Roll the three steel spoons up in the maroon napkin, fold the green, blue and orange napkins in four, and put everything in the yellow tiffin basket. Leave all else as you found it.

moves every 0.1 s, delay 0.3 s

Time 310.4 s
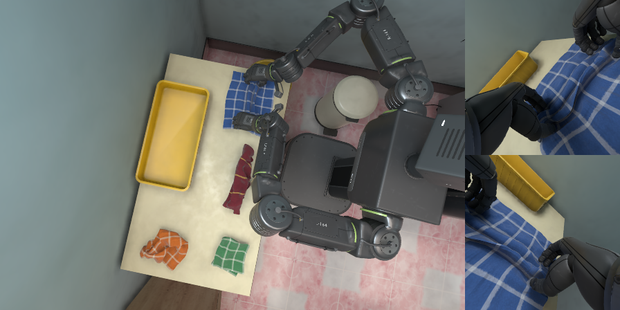C585 R519746341500600500404500527036t513516604i517565605m503564605r490560602l477562592e601691382 L510746303500600501593501463034t513484605i517436605m504438605r489440602l477438592e524670225

Rt499502500i500499500m500499500r500501500l500501500
Rt499501500i500498500m500498500r500499500l500499500 Lt500497500m500501500
Rt499494501i501499500r500501500l500501500
Rm500499500 Lt500499500
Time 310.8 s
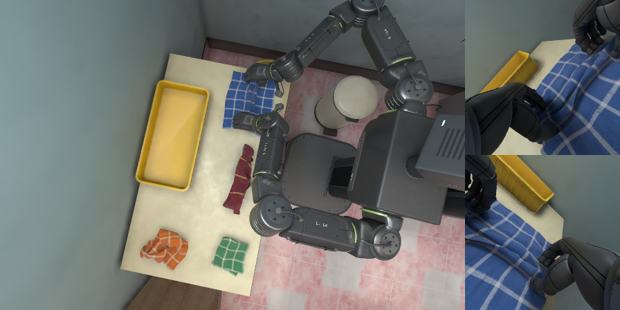C585 R519745341500600500404500527026t514523604i517562605m503563605r490560602l477562592e601691382 L510745303500600501593501463033t513484604i518438605m503439605r489439603l477438592e524670225

Ri500499500
hold
R501498499t500496500i500504500m500504500r500504500l500504500 L501498499t500504500i500496500m500496500r500496500l500495500
R501492499t500490500i500510500m500509500r500510500l500510500 L501493499t500510500i500491500m500490500r500490500l500490500
R501486499500499500500t500485500i500514500m500514500r500512500l500514499 L500487499500501500500t500515500i500486500m500485500r500485500l500486499
R503480498500494500500t500483500i500517500m500517500r500515500l500514497e504490502 L499481499500504500500t500517500i500483500m500483500r500483499l500486497
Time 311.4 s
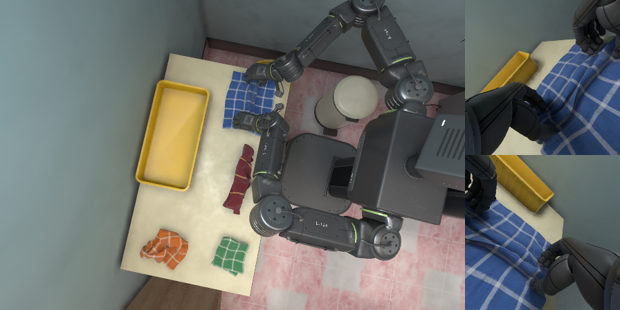C585 R519745341500600500404500527031t512518604i518561605m503561605r490561602l477563592e601691382 L510745303500600501593501463030t513482604i518439605m503439605r489439603l477437592e524670225

R504478498500488500500t500482499i500515500m500517500r500518500l500513495e509488504 L497478500500508500500t500517500i500484500m500483500r500484499l500487495
R506479498500483500500t500487499i500510500m500513500r500513500e513487505 L495479501500513500500t500513499m500487500r500490500l500491496
R507484498500480500500i500505499r500508499l500506497 L493483503500516500500i500494499r500494500l500494497
R507488498500478500500i500503499r500503499 L493487504500519500500i500497499r500496500
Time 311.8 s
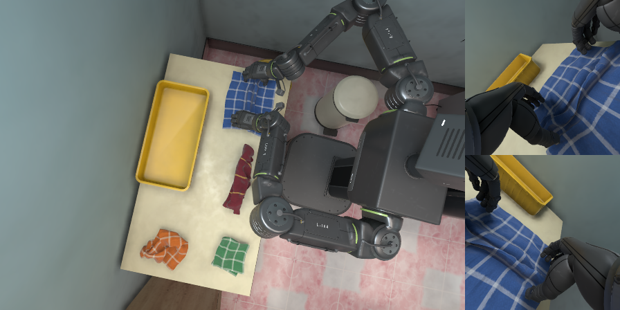C585 R520741341500600500403500524065t512501605i518579606m503578606r490577603l476580590e602690383 L510741303500600500592501460065t513499605i518421606m503422606r489421602l477421590e524668224

R507490498500478500500 L492490504500519500500e500494490
R507492497500477500500r500501500 L492491504500520500500
R507493497500477500500 L493492504500520500500
R507494495500477500500 L494494505501520500500
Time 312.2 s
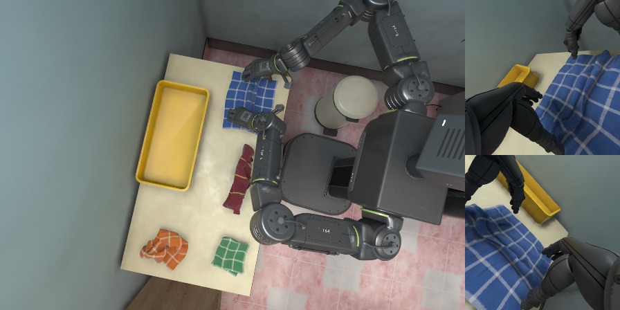C585 R522736341500600500400500502081t512491604i518585606m503588606r489588602l476587586e606686384 L508736304500600500583500445080t512509604i518413605m503412606r489412602l477413586e524665220

R506495494500478500500 L494495506501519500500
R506496492501478500500 L495496507501519500500
R505496491501478500500 L496497508500520500500
R505497489501477501500 L497498509500520500500
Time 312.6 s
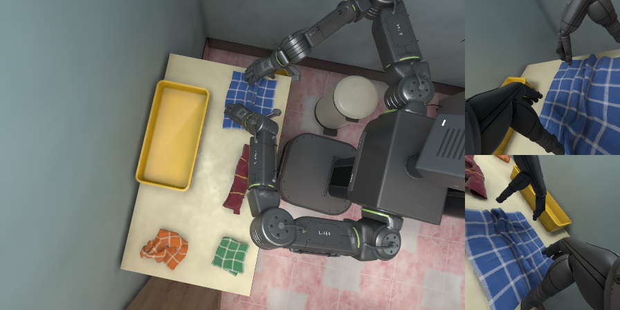C585 R524734340500600500403500476081t512491604i518585606m503588606r489589602l476587586e610685385 L505733306500600500569500427080t512509604i518412605m503412606r489411602l477413586e524664217

R504498488501477501500 L498499510500520500500
R504499486501477501500 L498499511501520500500
R504499485501478501500 L498500511501520500500
R503500483501478501500 L499500511501520500500e498516509
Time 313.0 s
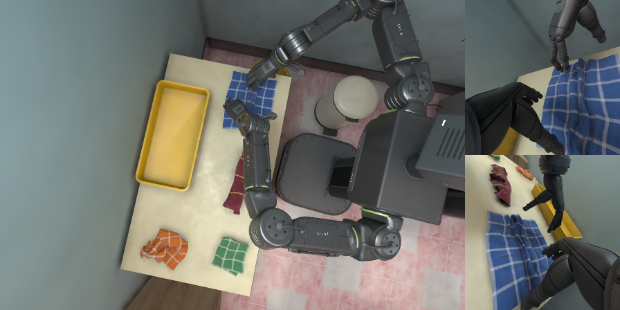C585 R525733337499600501412500453081t512491604i518585606m503588606r489589602l476587586e610685385 L504733309500600500551500414080t512509604i518412605m503412606r489411602l477413586e523666217

R503501482501477501500 L500501512501520500500
R503502481501477501500 L500502512501520501500
R503502481501477501500 L500502513500520501500
R502502480500478502500e483501495 L500503513500520501500
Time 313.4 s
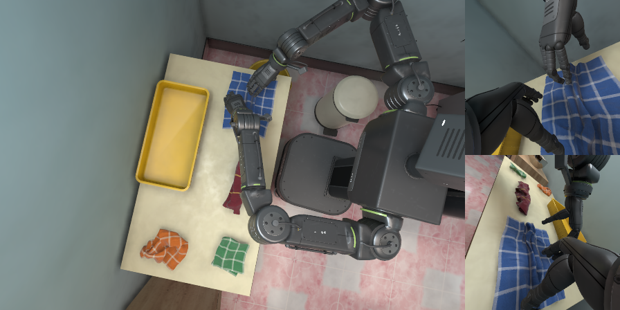C585 R526733333498600502425500434081t512491604i518585606m503588606r489589602l476587586e608685385 L503733313501600500533500406080t512509604i518412605m503412606r489411602l477413586e522670219

R501502480500478502500 L501503513500520500500
R502504479500478502500 L501505513501519500500
R502506479501477501500 L501507513501519500500
R502510480501478501500 L500511512501519500500
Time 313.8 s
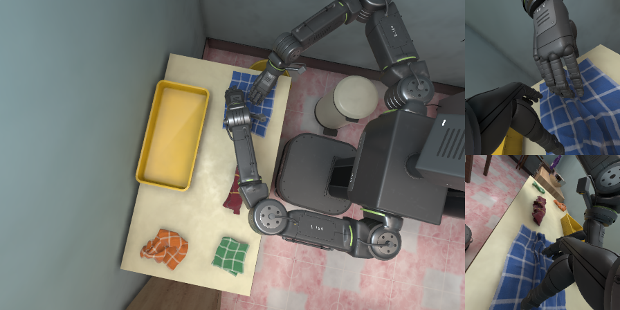C585 R527733327496600502444500417081t512491604i518585606m503588606r489589602l476587586e604686384 L503733317500600500511500401080t512509604i518412605m503412606r489411602l477413586e522677223

R502514481500480502500 L500515510500517500500
R502518486500485501500 L501518507500512500500
R501519492 L502518503
R501517496500496500500 L501515501
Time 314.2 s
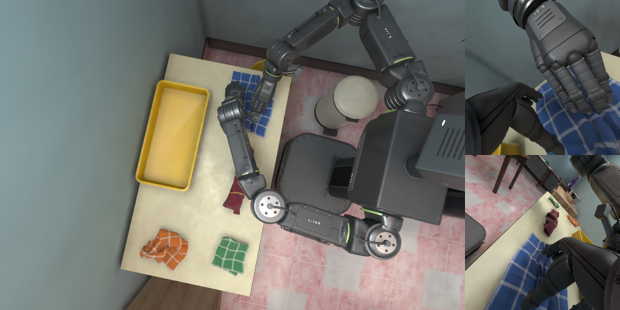C585 R527736320494600501469499405081t512491604i518585606m503588606r489589602l476587586e598687382 L503736322501600500487500401080t512509604i518412605m503412606r489411602l477413586e524684229

R501513498 L500511499
hold
R501503499
hold
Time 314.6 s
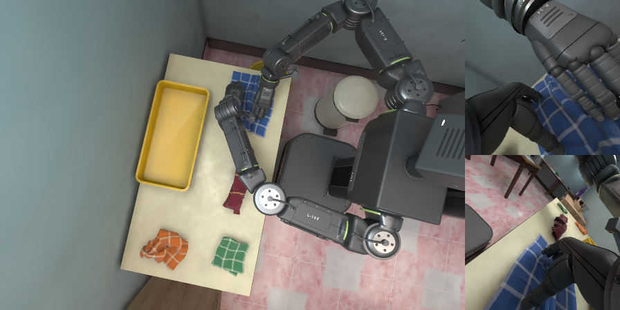C585 R527742318493600500480499402081t512491604i518585606m503588606r489589602l476587586e595691380 L503742324501600500479500402080t512509604i518412605m503412606r489411602l477413586e526690234

hold
R500503499 L501503498
R500507499 L501507498
R501510499 L501510499
R501510499 L501510499
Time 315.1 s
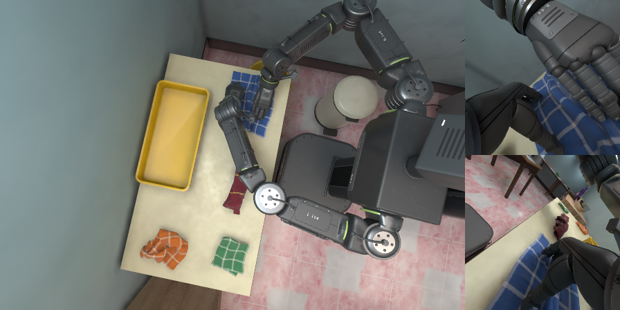C585 R527743318493600500480499402081t512491604i518585606m503588606r489589602l476587586e595692380 L503743324501600500479500402080t512509604i518412605m503412606r489411602l477413586e526691234

R501507499 L501507499e502502502
hold
Ri500504499
Ri501505498m500500499
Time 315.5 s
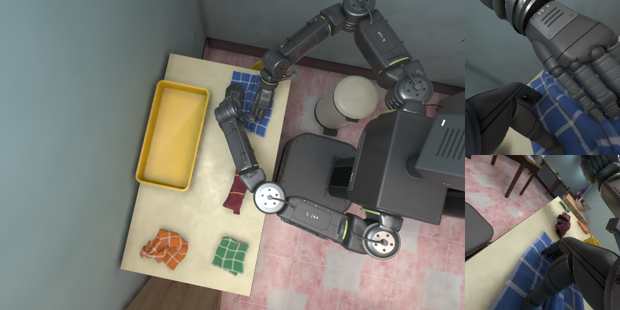C585 R527746318493600500480499402081t512491604i518585606m503588606r489589602l476587586e595693380 L503746324501600500479501402080t512509604i518412605m503412605r489411602l477413586e526692234

Rt501500500 Lm501500500
Ri501504499
hold
R502502499
R503502498i500501500m500500501
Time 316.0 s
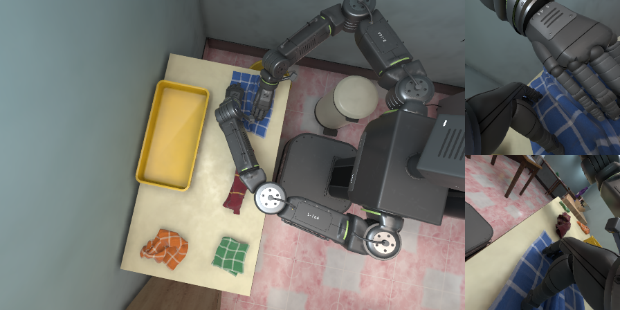C585 R527746318493600500480499402081t512490603i517587605m503588605r489589602l476587586e594693380 L503746324500600501479501402080t513510604i518412605m503411605r489411602l477413586e526692234

R506502498i500498501
R508502497 Lm500500501
R510502497
R510502497t502501500 L502502499
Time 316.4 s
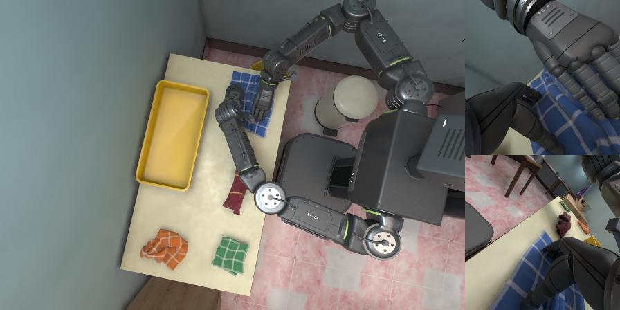C585 R527747317493600500480499402081t512490603i518591604m503589605r489589602l476587586e595693380 L503746324500600501479501402080t513510604i518412605m503411605r489411602l477413586e526692234

R511502497m502499500
R511502497i499499500
R511502497t503502501m502498501
R511501497
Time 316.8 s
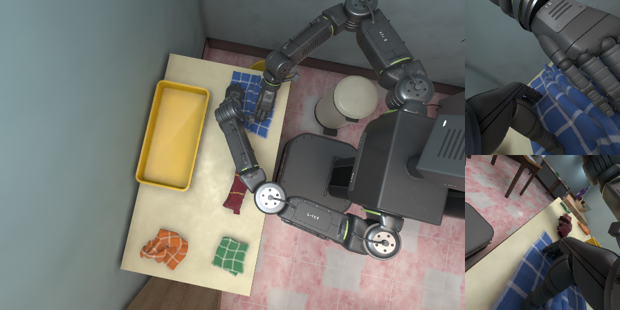C585 R530747317492600500480499402081t512489603i518589604m502590605r489589602l476587586e596693380 L503746324500600501479501402080t513510604i518412605m503411605r489411602l477413586e526692234

R511502497m501497501
R511502496t502502500
R510502497i501501500
R510502497t502502500 Lm501500501
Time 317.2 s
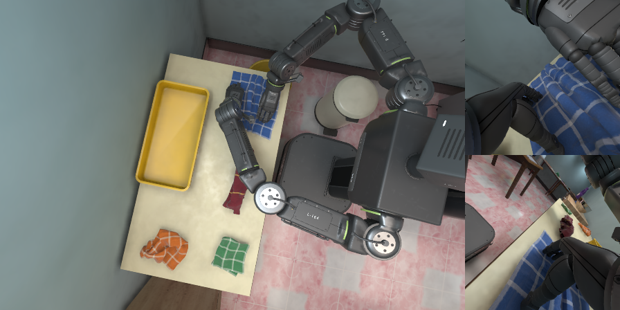C585 R533747316492600500480499402081t513490603i517588604m503590605r489589602l476587586e598693381 L503746324500600501479501402080t512510603i518412605m503411605r489411602l477413586e526692234

R511502497t501502500e504497502
R511502497t501502500 L502503499
R511502497t501503500
R509502497 Lt501500500
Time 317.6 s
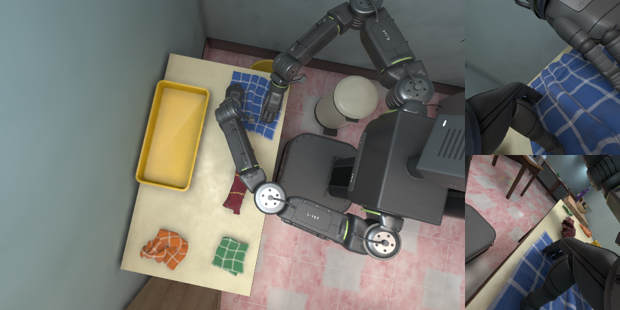C585 R536747315492600500480498402081t514491603i518589604m504589605r489589602l476587586e600693382 L503746324500600501479501402080t512510603i518412605m503411605r489411602l477413586e526692234

R508502497
R506502498 L502503498
Rm501498501 Lt500499500
hold
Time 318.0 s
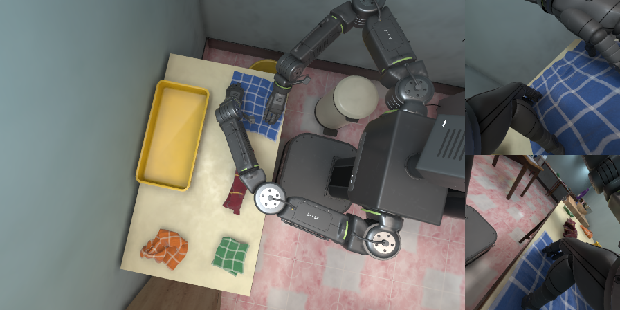C585 R539746314492600500480499402081t513494603i518589604m503589605r489589602l476587586e602692383 L503746324500600502480502402080t513510603i518412605m503411605r489411602l477413586e526692234

R502502499 Lm501502500
hold
Rm501497501
Rt503500501 L501502499m501503501
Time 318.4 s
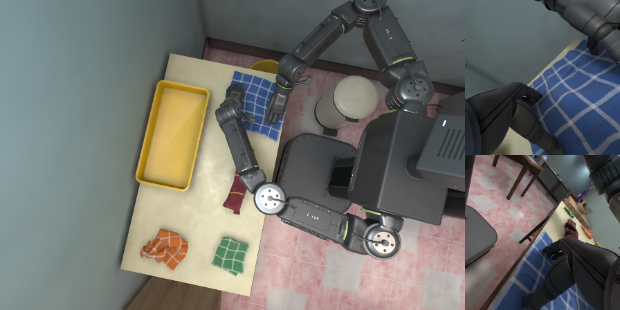C585 R540746314492600500480498402081t513494603i518589604m503589605r489589602l476587586e603691383 L503746324500600502480502402080t513510603i518412605m503410605r489411602l477413586e526692234

hold
Lt501498500
hold
Rt503501500m501498500 Lt500498500m500503502
Lt500498501m500504502
Lt500498501
Lt500501501
hold
Lt499502500m500504501
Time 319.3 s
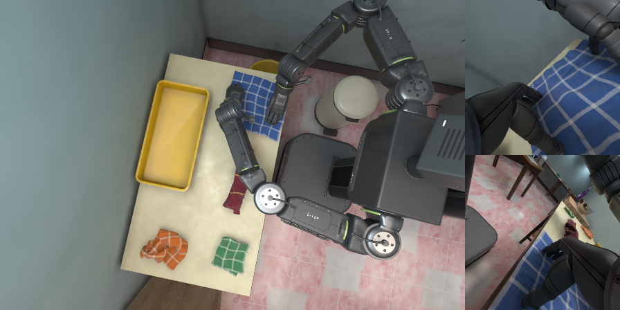C585 R540746314492600500480499402081t513494603i518589604m503588605r489589602l476587586e603691383 L503746324501600501479501402080t513508603i518412605m504411605r489411602l477413586e526692234

hold
hold
R504502499 L503503498
R506502498 L506503497
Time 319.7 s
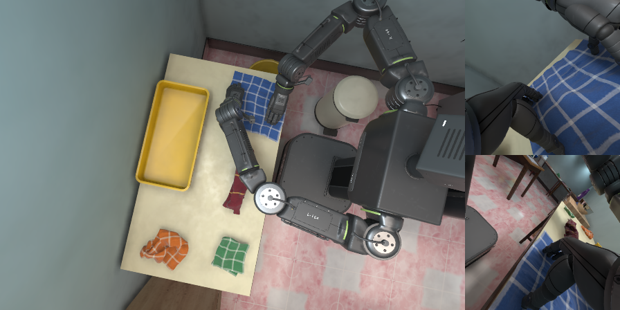C585 R540746314493600500480499402081t513493603i518589604m503589605r489589602l476587586e603691383 L503746324501600501479502402080t513510604i518412605m504411606r489411602l477413586e526692234

R509502497 L508503496m500504500
R510502497 L509503496
R510502497 L509503496
R510502497 L509502496t501499500
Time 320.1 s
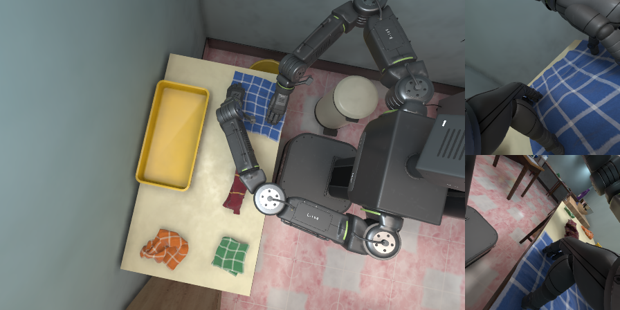C585 R541747314492600500480499402081t513493603i518589604m503588605r489589602l476587586e603691383 L504746324501600502479502402080t512510603i518412605m503411605r489411602l477413586e526692234

R509502497 L509502496
R509502497 L508502496m500502501
Rm501499501
R505502498 Lm500501502
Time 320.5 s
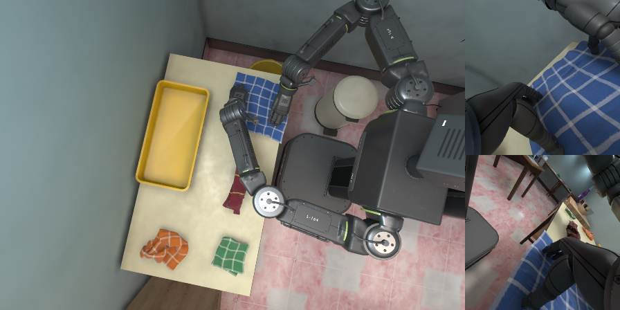C585 R544747313492600500480499402081t513493603i518589604m503588605r489589602l476587586e605691383 L507746323500600501479501402080t512510603i518412605m503413605r489411602l477413586e525691232

hold
Lt501500500m501501501
Rt503501500 Lm501501501
Lt500500501
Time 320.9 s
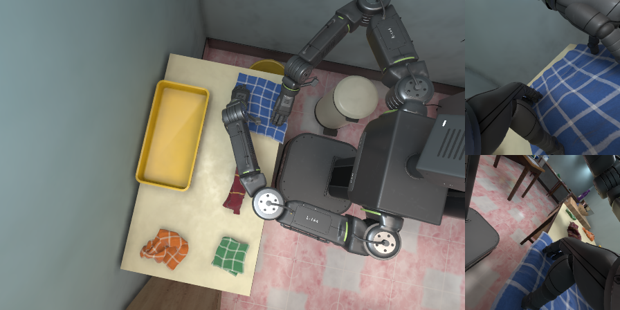C585 R546746313492600500480498402081t513493603i518589604m503588605r489589602l476587586e606691384 L508746322500600501479501402080t513509603i518412605m503412605r489411602l477413586e524691230

Lt499500500
hold
hold
Lm501500500
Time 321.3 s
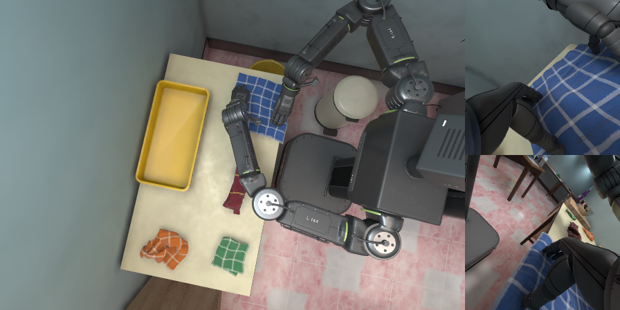C585 R546746313492600500480498402081t514493603i518589604m503588605r489589602l476587586e606691384 L508746322501600502480502402080t513510603i518412605m503412606r489411602l477413586e524691230

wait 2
Rm501499500
Lm501500501
hold
Rt502501501
Rm501500501
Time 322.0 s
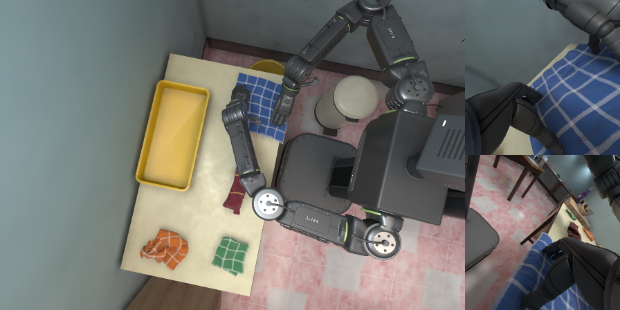C585 R546746313492600500480498402081t514493603i518589604m503588605r489589602l476587586e606691384 L508746322501600502480502402080t513510603i518412605m503412605r489411602l477413586e524691230

Rt501501500
hold
Rt501501500
hold
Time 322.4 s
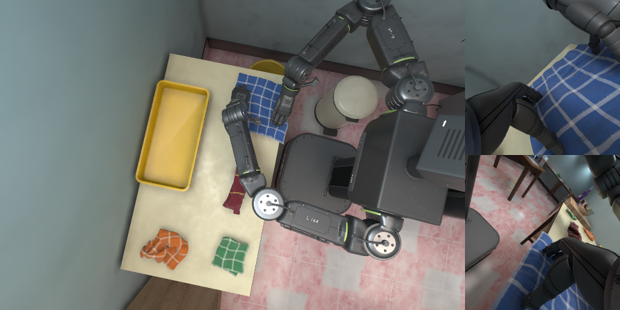C585 R546746312493600500480499402081t514493603i518589604m503588605r489589602l476587586e606691384 L508746322501600502480502402080t513509603i518412605m504411605r489411602l477413586e524691230

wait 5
Lm500501500
hold
hold
Rt501501500
Lm500501501
hold
hold
hold
Rm500499500 Lm500501501
hold
hold
hold
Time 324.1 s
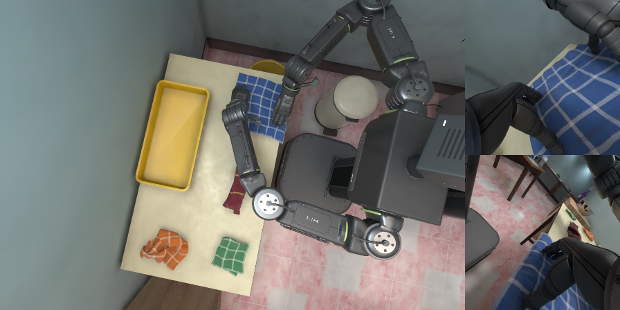C585 R546746313492600500480498402081t513493603i518589604m503589605r489589602l476587586e606691384 L508746322501600501479501402080t513510603i518412605m503411605r489411602l477413586e524691230

Lm500501501
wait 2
Ri500499500
Rt501501500
Ri499499500
Rm501499500
Rm501499501
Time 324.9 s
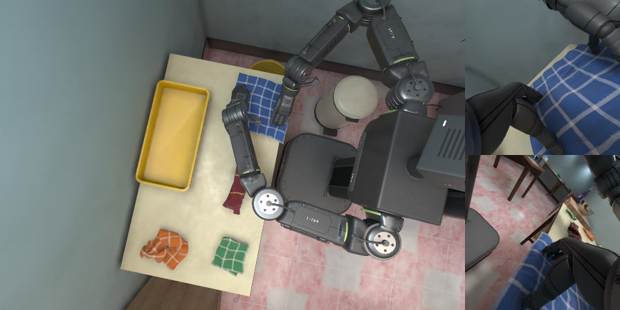C585 R546747313493600500480499402081t513493603i518588604m503589605r489589602l476587586e606691384 L508746322501600502479502402080t513510603i518412605m503411605r489411602l477413586e524691230

Ri500501500
hold
hold
L501503499
hold
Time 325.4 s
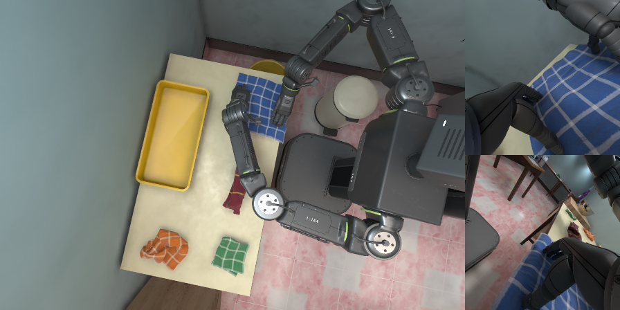C585 R546747313493600500480498402081t513494603i517589604m503589605r489589602l476587586e606691384 L508746322501600502479502402080t513510603i518412605m503411605r489411602l477413586e524691230

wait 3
Rt500501500
hold
hold
Rm502499500
hold
hold
Lm501501501
Rm501499501
hold
hold
Rm500499501 Lt500500499
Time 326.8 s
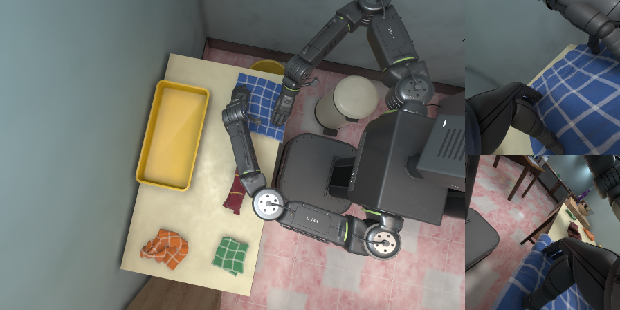C585 R546747313492600500480498402081t513494603i517589604m504589605r489589602l476587586e606691384 L508746322501600502480502402080t513510603i518412605m503412605r489411602l477413586e524691230

Lt500502499
Rt501500501 Lt500501500
Lt500500501
Lt500499501
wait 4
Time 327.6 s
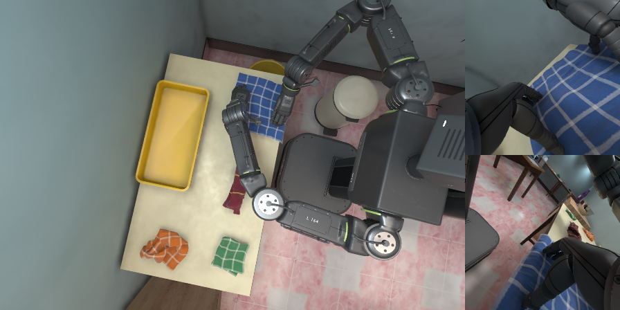C585 R546746312493600500480498402081t513494603i517589604m504588606r489589602l476587586e606691384 L508746322501600502480502402080t512511603i518412605m503411605r489411602l477413586e524691230

Rt501501500
Lt500498500
Rm501500500
Rm500501500 Lm500501500
Rm500501500
Rm500500501
Rm500500501 Lm500500501
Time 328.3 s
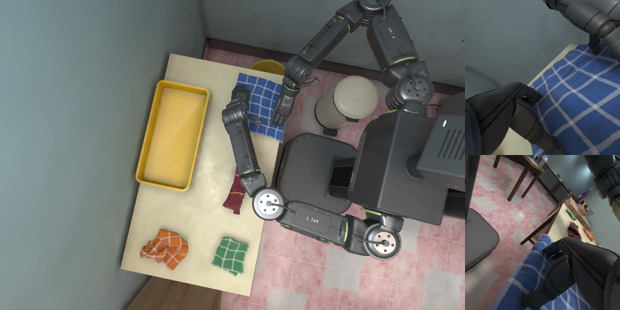C585 R546746312492600500480498402081t513494603i517589604m504588605r489589602l476587586e606691384 L508746322501600502480502402080t512509603i518412605m503411605r489411602l477413586e524691230

Rm500499500
hold
Lt501500500
hold
Rt502501500
hold
Lt500499500
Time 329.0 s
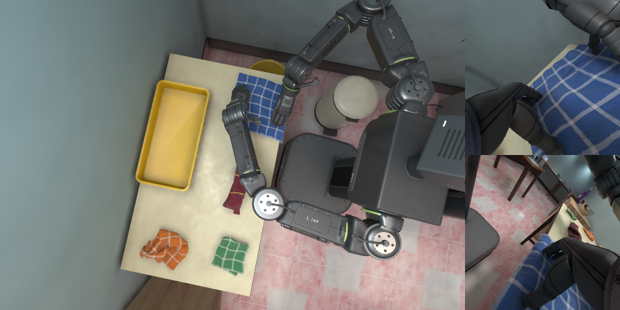C585 R546747312493600500480499402081t513494603i517589604m503589605r489589602l476587586e606691384 L508746322501600502479502402080t513509603i518412605m503411605r489411602l477413586e524691230

Lt500498500m501501501
Rm500500501 Lt500497501
hold
Lt500498500
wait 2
R500494500500501500500t500506503i500498501m500498500r500498500l500498501 L501495498499500500500t500495502i500502500m500502500r500502500l500501501
R499487501500503500500t500514502i500493501m500493500r500492500l500494503 L501488497499498500500t499488502i500508501m500508500r500508500l500506503
R496481506499509500500t500516501i500488501m500489500r500488500l500492504 L500482493501493500500t499485501i500511500m500512500r500512500l500509504
R494479510497515500500t499510500i500488500m500488500r500488500 L501479488502487500500t500490500m500512500r500512500e493479480
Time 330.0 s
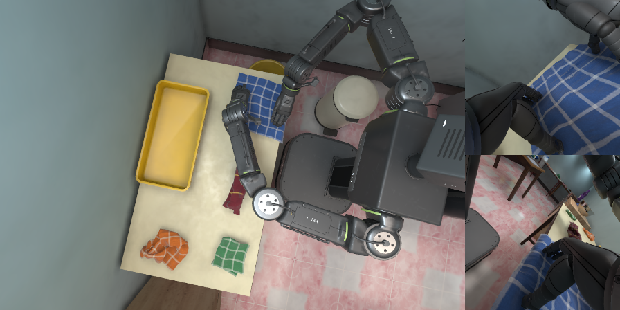C585 R546746313493600500480498402081t513494603i517589604m503589605r489589602l476587586e606691384 L508746322501600502480502402080t513506603i518413605m503411605r489411602l477413586e524691230

R492482513496520499500t499506500i500489500m500488500r500488500l501492503e515491504 L500481483504483500500t500493499i500504498m500512500r500512500l500507503e492475473
R490485515496522500500t500502500i500490500m500489500r500490500l501489502 L500485481504481500500t500499499i500506499m500511500r500510500l500510502
R489488516496522500500t500502500i500496500m500495500r500495500l500491501 L500488481505480500500t500498500i500505500m500505500r500505500
R489491516496522501500i500496500m500496500r500497500l500496500 L500490481505480500500t500498500i500505500m500503500r500503500l500505500
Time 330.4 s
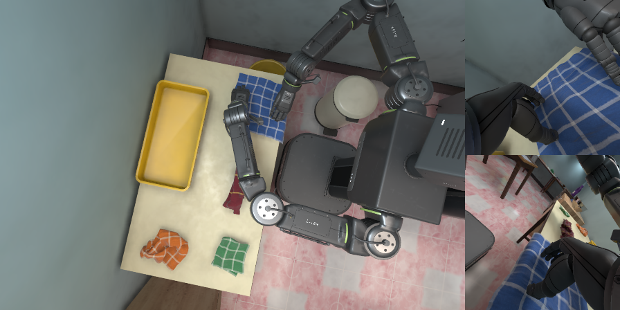C585 R545742314493600499472497404056t513509605i517577606m503578605r490577602l476580590e608690385 L508742321500600502486502401055t513492605i517425606m504423605r489423602l477421590e523687227

R490491516495522501500t500509498i500495499m500497499 L501491481505480500500t500496500i500502500
R490492515495522502500t500500499i501498500m500498500 L501492481505480500500t501485498i500508500m500505499
R490492515495522502500t500506499i500496500m500497500 L502493482505480500500t500499500i500501500m500501500e501480483
R490493514495522503500t500496500i500501500m500500501 L502493482506480501500t500504500i500501500e501486483
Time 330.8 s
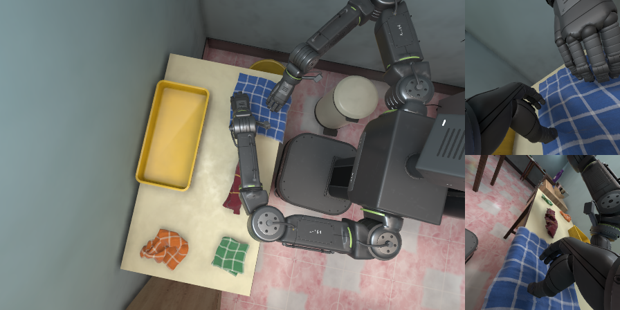C585 R541737320492600496447492415044t513512605i517568606m503568605r490568602l477569592e614687386 L508737315498600508510508401044t513489605i517431605m504432605r489432602l477431592e521678218

R490494514495522504500m500501500 L503494484506480501500
R490495514495522504500m500501500 L502495484507480502500
R490496513495522505500i500501500 L503495486507480503500
R490496513495522506500 L503496486507480504500
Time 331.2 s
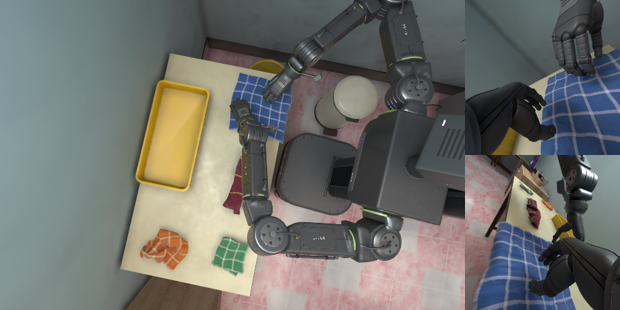C585 R537735325489599492428486432038t513515604i517565605m503566606r490567602l477569592e619687386 L508735309495599513532514406039t513486604i517434605m504434605r489433602l477431592e522671211

R490497512496521507500 L504497488508481505500
R490497512496521508500 L504498488508481506500
R491499510496521509500 L504498489508482506500
R491499509496521510500 L504499490508482507500
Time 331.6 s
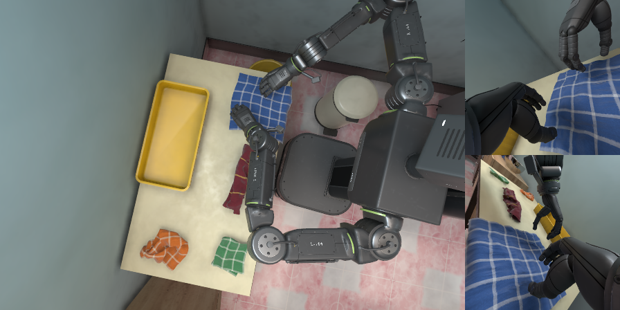C585 R533734330481598490415479452042t513512604i517566605m503567605r490567602l477569592e622687387 L508734305489598518551522417041t513488604i517434605m504434605r489433602l477431592e521675205

R491500509497520511500e501504500 L505499491508482507500e500517503
R490500509498520511500e497508499 L506500491508482508500
R490500509499520511500e494509499 L507501492507482509500
R490500508499520512500 L507501492507482509500e500512515
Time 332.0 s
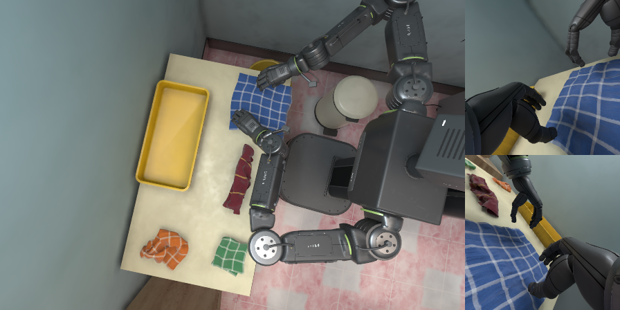C585 R530734334470595492409468475042t513512604i517566605m503567605r490567602l477569592e625688387 L509733302477595523565532431041t513488604i517434605m504434605r489433602l477431592e521682202

R491500507500519512500 L507502494506484508500e499489524
R492500506500517511500 L512502499506487507500e505438553
R492500505500516510500 L508501496504487507500e520397577
R493500505501515509500 L503500493503486508500e539389592
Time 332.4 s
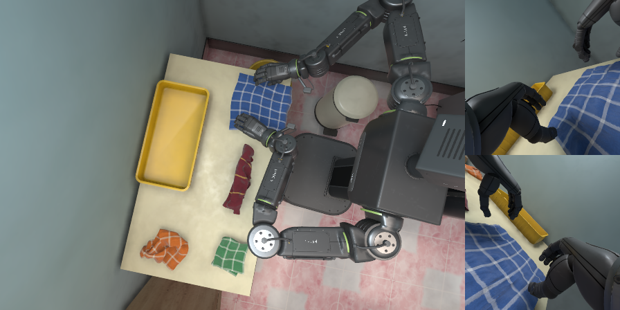C585 R526734337457590498410457496042t513512604i517566605m503567605r490567602l477569592e624691386 L511734299464590525574544449041t513488604i517434605m504434605r489433602l477431592e521687205

R494501505501513508500 L497499489502485508500e550412586
R495500504501511507500 L497498489501487507500e548444569
R496499501501508505500 L498498492501491505500e537468548
R498499500
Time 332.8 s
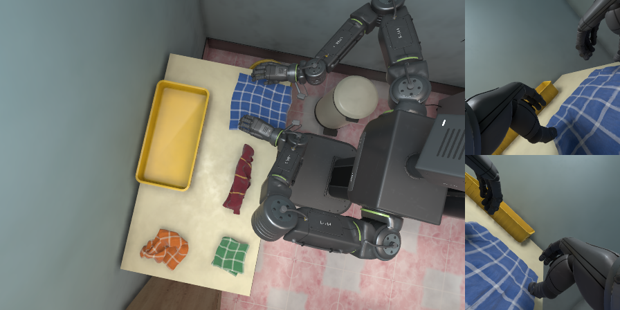C585 R523734339448585507416447511042t513512604i517566605m503567605r490567602l477569592e620695386 L513735299454585525576552462041t513488604i517434605m504434605r489433602l477431592e525664224

hold
hold
hold
hold
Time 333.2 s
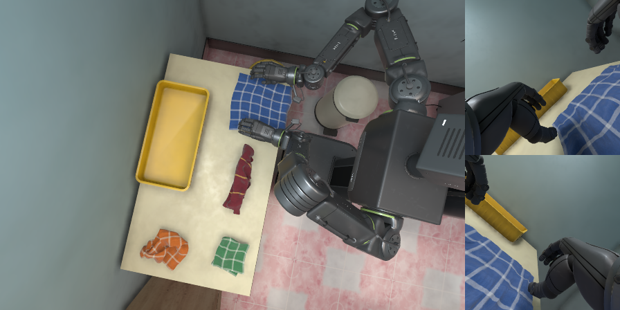C585 R521734340444582512420443518042t513512604i517566605m503567605r490567602l477569592e617698385 L512734297447582521576557470041t513488604i517434605m504434605r489433602l477431592e538649243

B493500500
B479500500
B462500500
B450500500
B443500500
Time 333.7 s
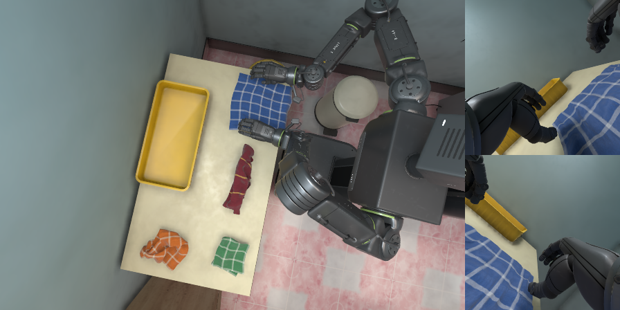C585 R522734341444582513420443518042t513512604i517566605m503567605r490567602l477569592e617698385 L512734297447582521577557470041t513488604i517434605m504434605r489433602l477431592e539648243

B442500499
B448500499
B458500500
B473500500
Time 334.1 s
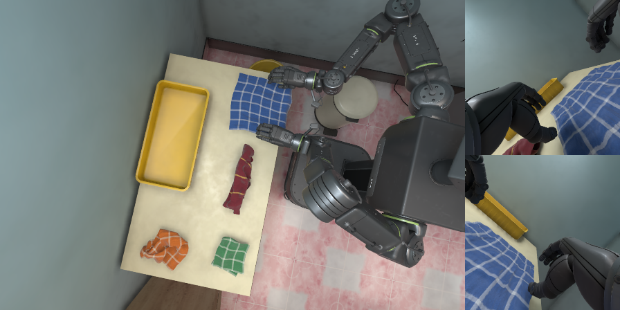C585 R541733335444582513420443518042t513512604i517566605m503567605r490567602l477569592e636698380 L531734292447582521576557470041t513488604i517434605m504434605r489433602l477431592e557648238

B488500500
hold
hold
hold
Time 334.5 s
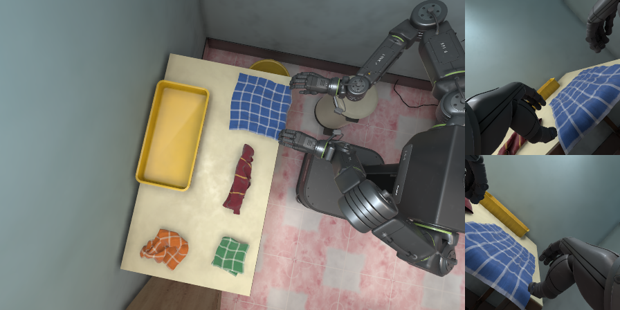C585 R558734331444582513420443518042t513512604i517566605m503567605r490567602l477569592e653698375 L549734287447582521576557470041t513488604i517434605m504434605r489433602l477431592e574649234

hold
hold
hold
hold
